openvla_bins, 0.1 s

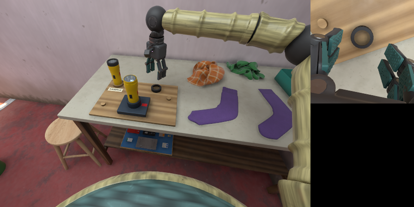R 3 -161 652, -1 70 71, -67 -53 51, 72. Camera 486, 0 -70 -72

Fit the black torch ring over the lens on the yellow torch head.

128 136 137 128 117 115 164
